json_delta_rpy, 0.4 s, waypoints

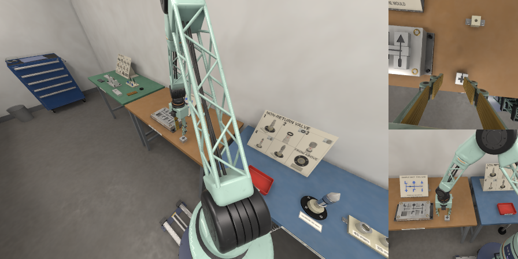R 625 -346 98, 3 -1 -100, -100 5 -3, 68. Camera 35 149 819, 49 -54 -69, -74 -67 0

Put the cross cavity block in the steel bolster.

{"arm": {"position": {"x": -33.0, "y": 7.2, "z": -19.7}, "rotation": {"roll": 0.4, "pitch": 1.7, "yaw": -0.5}}}
